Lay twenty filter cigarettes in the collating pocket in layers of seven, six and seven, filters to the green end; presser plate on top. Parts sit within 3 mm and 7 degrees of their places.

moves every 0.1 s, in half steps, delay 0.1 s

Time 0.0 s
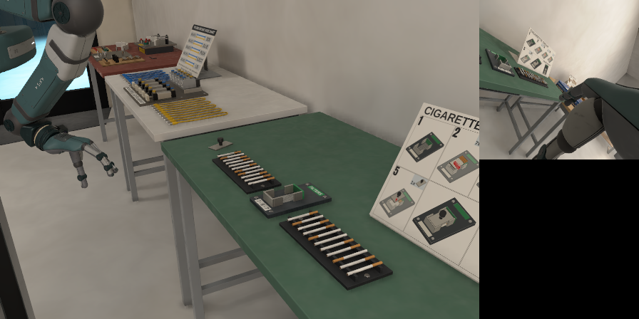C523 R413614503543588482578453458096t515488623i521606624m504606625e423518494

hold
B500500503
B500500512
B500500525
B500500537
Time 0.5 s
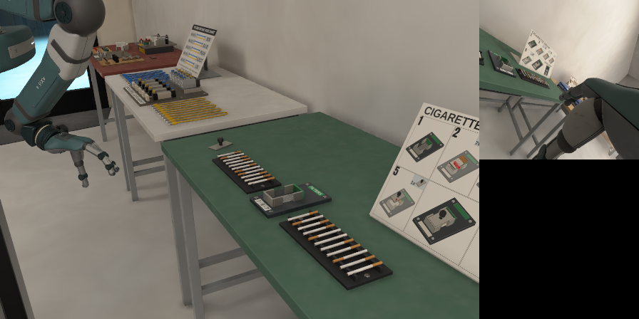C523 R414614505544588483579453460096t515488623i521606624m504606625e424518495

R500500502 B500500547
B500500555
B500500563
B500500570
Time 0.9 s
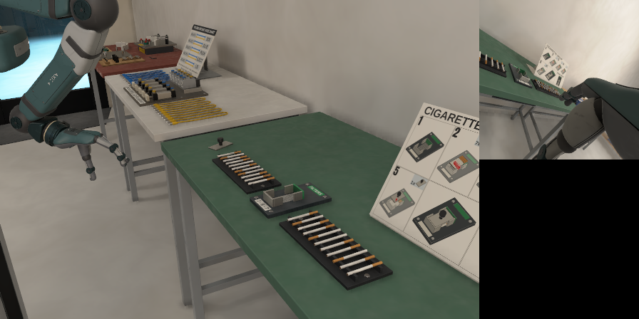C523 R417614518546588490584453472096t515488623i521606624m504606625e427518508

B500500574
B500500576
B500500576
B500500575
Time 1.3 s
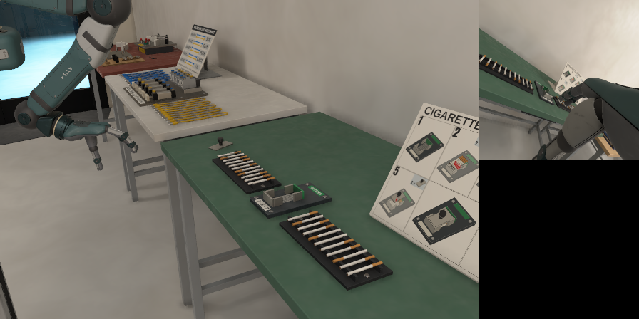C523 R417614540547588502588453494096t515488623i521606624m504606625e430518535

B500500571
B500500566
B500500557
B500500548
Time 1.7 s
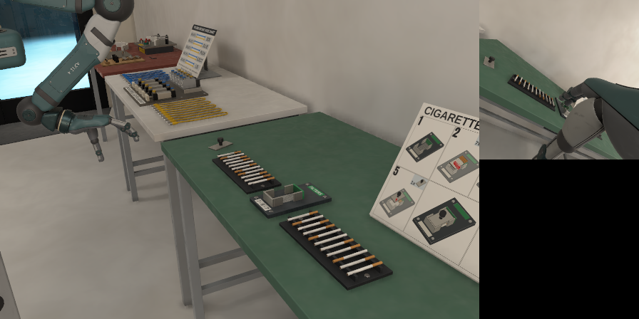C523 R413614555546588510588453511096t515488623i521606624m504606625e427518551

B500500539
B500500528
B500500516
R500500498
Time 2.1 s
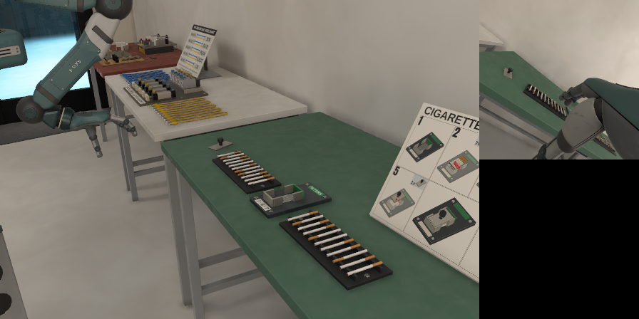C523 R410614563544588515586453520096t515488623i521606624m504606625e424518562

hold
hold
hold
hold
Ri499500500m500496500
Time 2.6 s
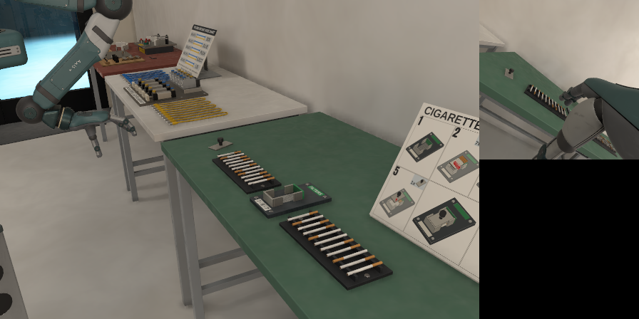C523 R410614563544588515586453520096t515488623i521606624m504606625e424519563

Ri497500500m500476497
Ri496500500m501449480
Ri495500500m502445456
Rm502466457
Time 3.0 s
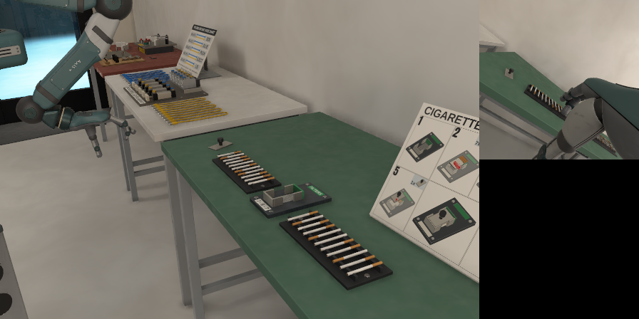C523 R410614563544588515586453520083t515488623i518605624m505566614e424519563

Rm501488474
Rm500497492
Rm500499494
Rt500503501i500494501
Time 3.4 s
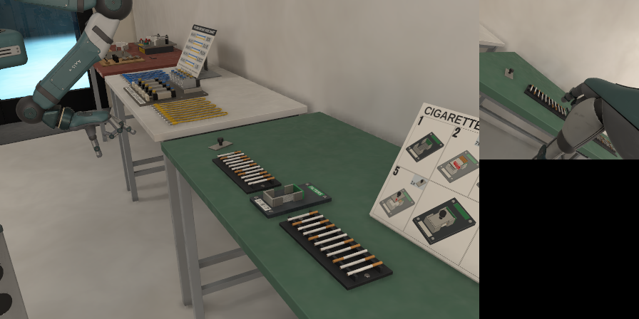C523 R410614563544588515586453520072t515488623i515605624m506543578e424519563

R506504499501502504500t500512501i500483498
R516510497500506512500t500511501i500484497
R531518490502512524500t500511500i500485489
R546524482502518536500t500509496i501487485
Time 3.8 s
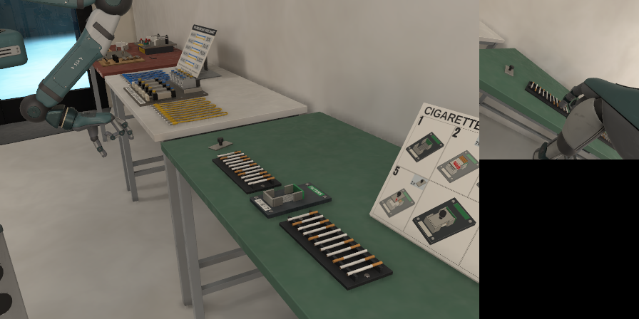C523 R412616563539591515590459517052t515499624i515588622m506544574e424516562

R562524471505528550500t500511489i501489487
R578518460507536560500t500512483i501491493
R596498448509540561500t500510486i501491499
R609478440508542557500t501511492i502488500
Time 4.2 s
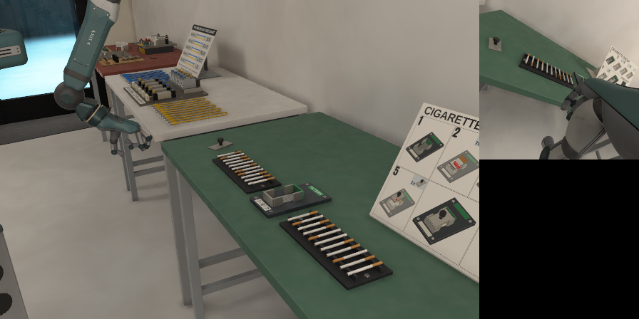C523 R426622556505599514600495494030t516513611i517573607m506544574e426493553

R617458437508540547500t501510497i501489500
R617442439509536537500t502511499i501495500
R613432439507530527500t501509500i500497500
R607428440505526519500
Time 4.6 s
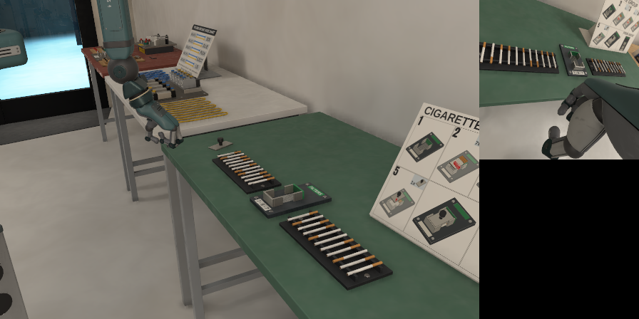C523 R450612545479595524590528467012t517526607i518562608m506543574e420469540

R599424442505524515500t500501500
R594422445504520511500t500500498i501494497m500500499
R579430452504516509500t500503500i500499500m500500501
R560442461503514508500t500503500m500500501
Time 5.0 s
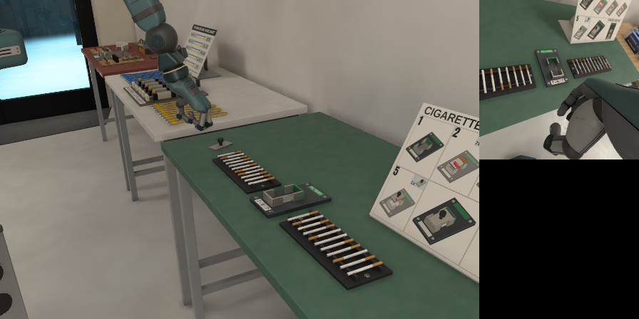C523 R472595533474591531580538453007t517529606i518559607m506543573e415461533

R540458473503510504500t501505498i501497499m500500499
R523474482500506502500t500501500i500501500m500501500
R512488490t500501500
R504496497m500500501
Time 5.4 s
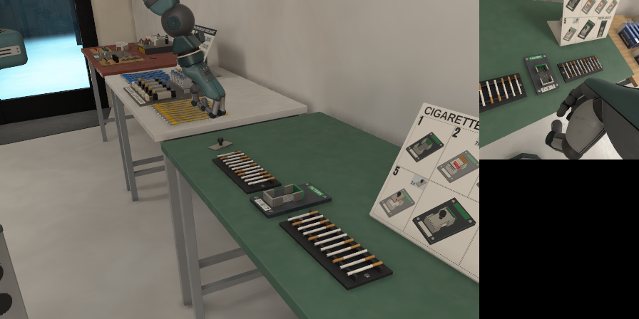C523 R479587528474590534575542449003t518533606i519559607m506544573e414459530

R500500500
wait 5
Re494504501
R500498500e492506501
Re486512502
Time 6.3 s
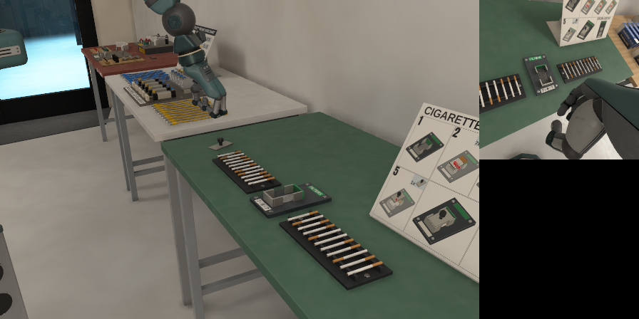C523 R480586528474590534575542449003t518534606i518561607m506544574e414459530

Re486512502
Re488510502
Re488512502
Re488512502
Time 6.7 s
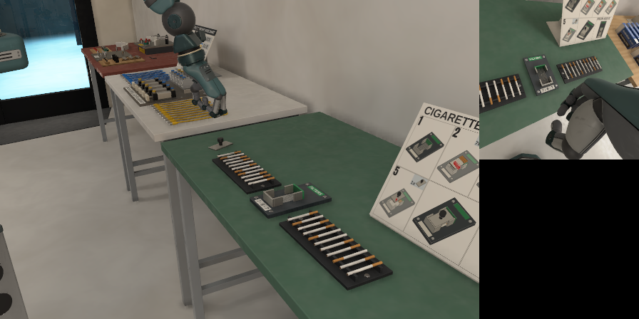C523 R480586527474590534575542449003t518534606i518561607m506544574e413460530

Re486512502
Re486512502
Re486512502
Re486512502
Re486512502
Re486512502
Re486512502
Re486512502
Re486512502
Re486512502
Re486512502
Re486512502
Re486512502
Re486512502
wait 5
R500498500e494504501
Re492506501
hold
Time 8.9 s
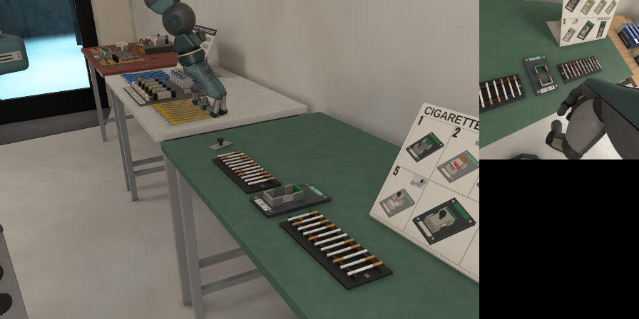C523 R480586527474590534575542449003t518534606i518561607m506544574e413460530

Re490508502
Re488512502
Re488512502
Re486512502
Re486512502
Re486512502
Re486512502
Re486512502
Re486512502
Re486512502
Re486512502
Re486512502
Re486512502
Re486512502
Re486512502
Re486512502
Re486512502
Re486512502
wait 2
R497496494500504498500
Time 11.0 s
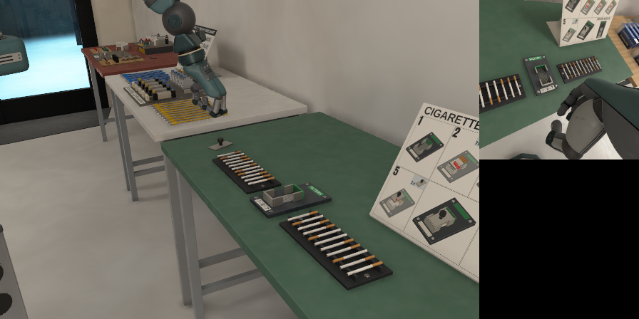C523 R480586528474590534575542449003t518534606i518561607m506544574e412461530

R493488485502512498500
R487478472503522495500
R479470459505530493500
R473466452505536491500
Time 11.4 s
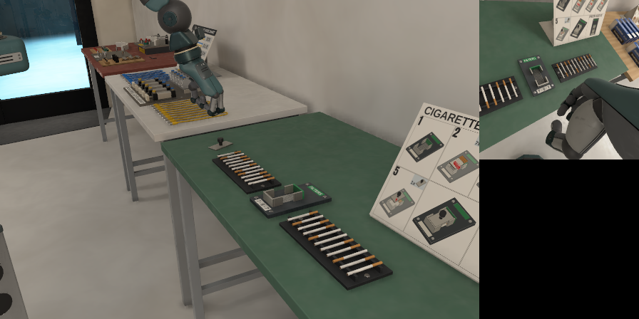C523 R478584524479590538571541442003t518534606i518561607m506544574e410458528

R471464450506538491500
R469466453506538491500
R470470459505534491500
R476478470503524493500
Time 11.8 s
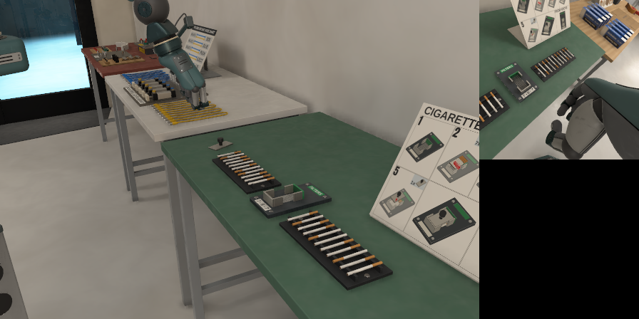C523 R473576514497589545555539426003t518534606i518561607m506544574e402450524

R486486480502514498500
R494494489502506500500
R497500496500502500500
hold
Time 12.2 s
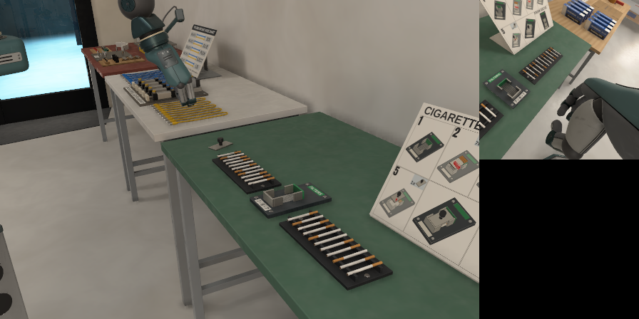C523 R470572510506588547547539421003t518534606i518561607m506544574e398446523

R500500500
hold
R500506500
R500514500e500514500
R500524500e498526500
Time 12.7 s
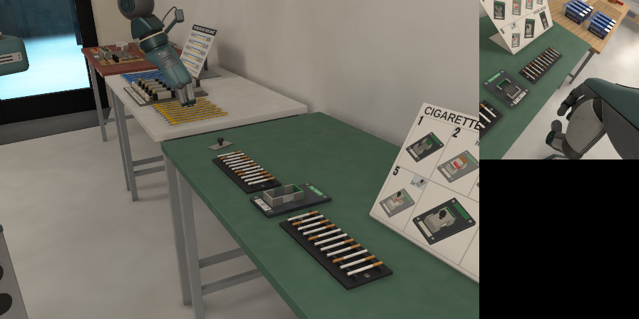C523 R470573510506588547547539421003t518534606i518561607m506544574e398447523

R500534500e498536500
R500542500e502542500
R500550500e506546499
R500548500e504544499
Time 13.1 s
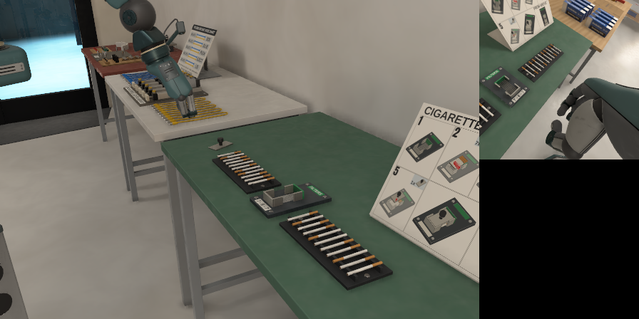C523 R470580510506588547547539421003t518534606i518561607m506544574e399454523

R500542500e500542500
R500542500e500542500
R500540500e500540500
R500540500e500540500
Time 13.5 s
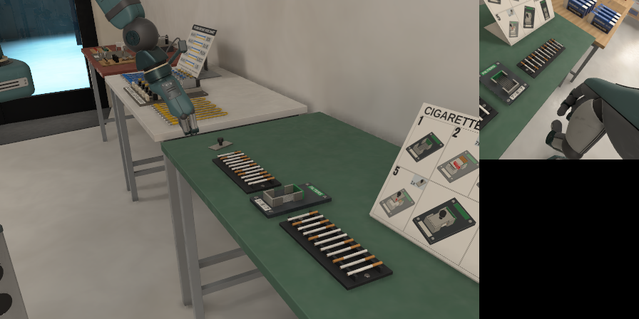C523 R470591510506588547547539421003t518534606i518561607m506544574e399464523

R500540500e500540500
R500540500e500540500
R500536500e498538500
R500538500e498540500
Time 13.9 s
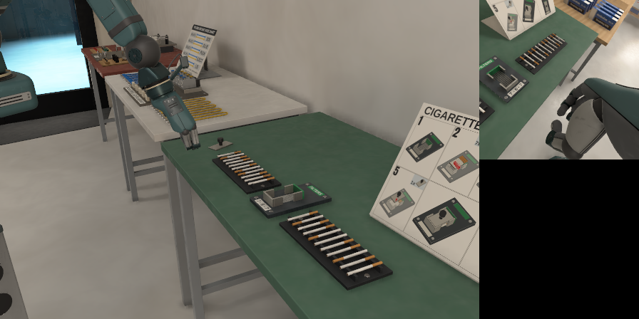C523 R470600510506588547547539421003t518534606i518561607m506544574e399473523

R500542500e500542500
R500542500e500542500
R500540500e500540500
R498540500e500540500
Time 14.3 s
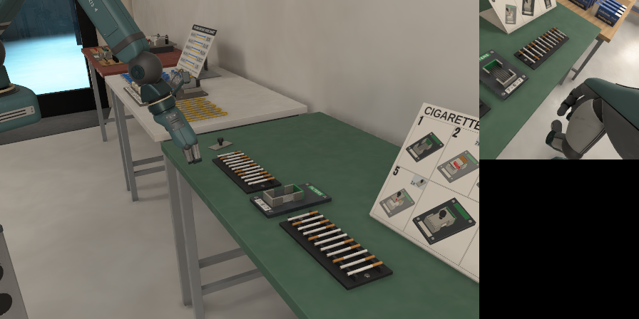C523 R470609510506588547547539421003t518534606i518561607m506544574e399482523

R498538500e498540500
R500540500e500542500
R500542500e502542500
R500540500e500540500
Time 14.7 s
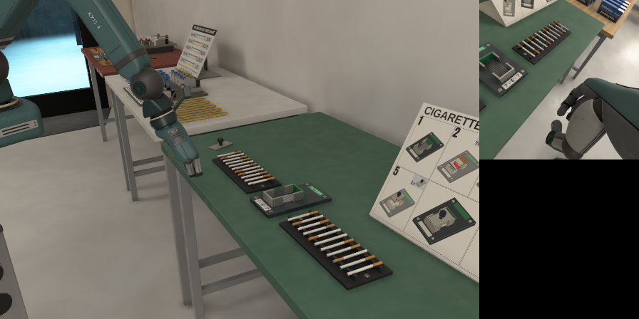C523 R470618510506588547547539421003t518534606i518561607m506544574e399491523

R500538500e498540500
R500532500e494538501
R500524500e494530501
R500514500e496516501
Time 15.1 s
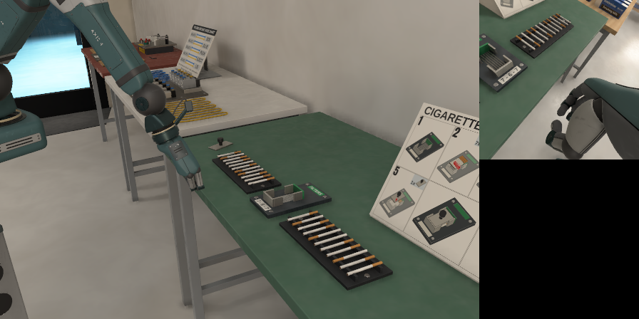C523 R470626510506588547547539421003t518534606i518561607m506544574e399499523

hold
hold
hold
B505500500
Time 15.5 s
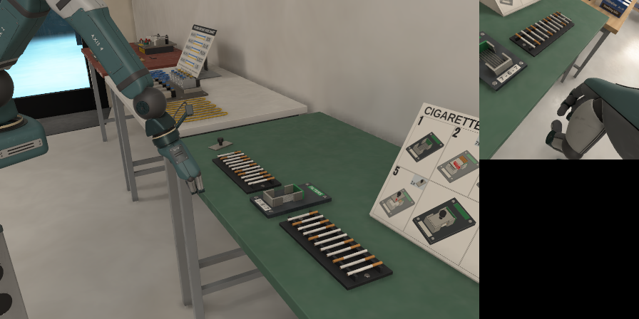C523 R470628510506588547547539421003t518534606i518561607m506544574e398501523

B514500500
B526500500
B537500501
B546500501
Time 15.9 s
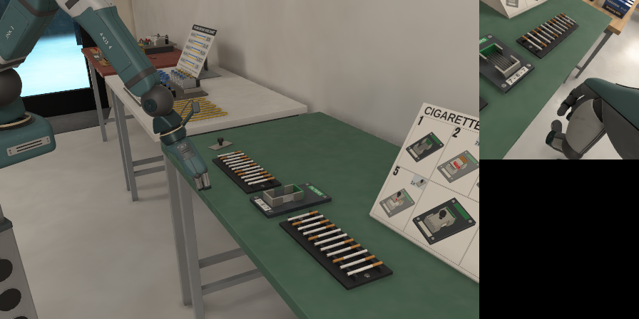C523 R475627516506588547547539421003t518534606i518561607m506544574e402502527

B554500501
B560500500
B563500500
B564500501
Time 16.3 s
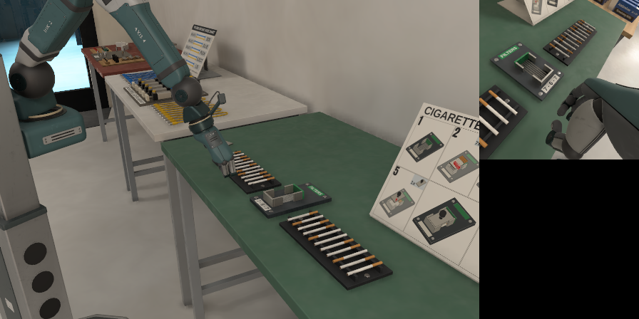C523 R494628537506588547547539421003t518534606i518561607m506544574e422502550

B564500501
B561500501
B555500501
B547500500
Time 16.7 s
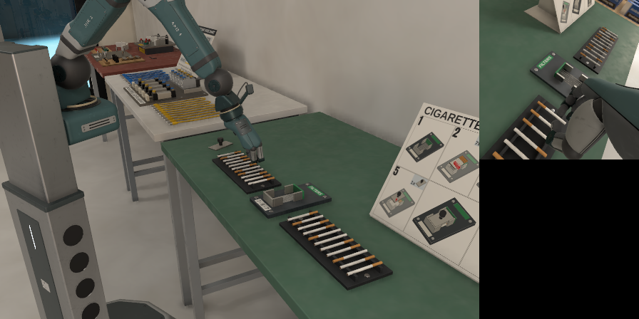C523 R510628555506588547547539421003t518534606i518561607m506544574e436502566

B537500500
B527500500
B516500500
hold
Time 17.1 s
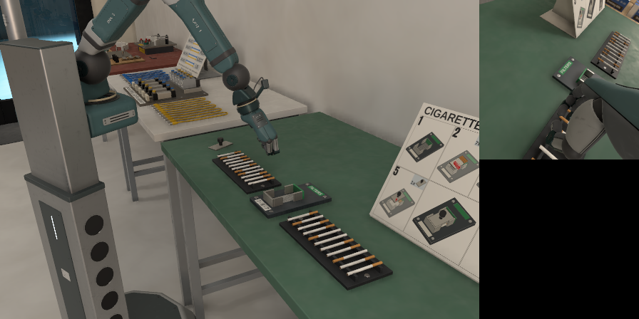C523 R520628567506588547547539421003t518534606i518561607m506544574e448502579

hold
hold
hold
hold
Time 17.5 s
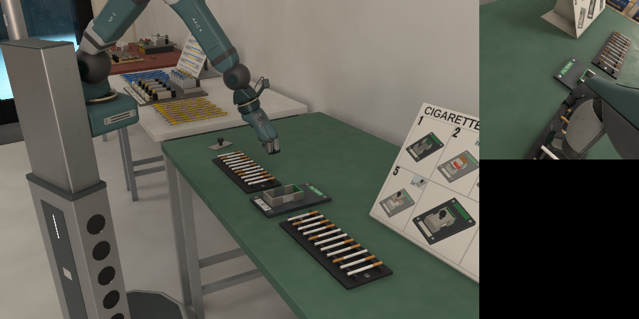C523 R520628566506588547547539421003t518534606i518561607m506544574e448502579

hold
hold
R497500494500502500500
R496500487
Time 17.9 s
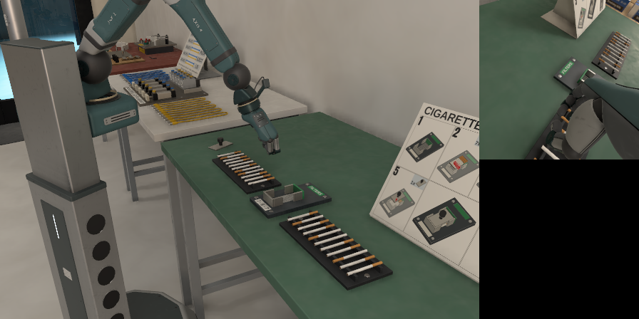C523 R520628566506588547547539421003t518534606i518561607m506544574e448502579

R492508475500506500500
R487516464500508500500
R485524460500510500500
R486528458500510500500
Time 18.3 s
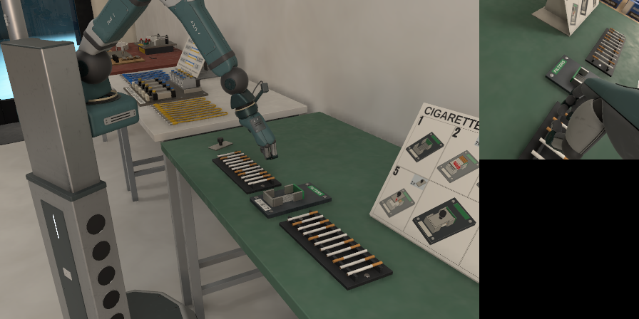C523 R518630560508588547543539419003t518534606i518561607m506544574e448502577

R486532458500510500500
R485532460500510500500
R489528470
R492522479500504500500
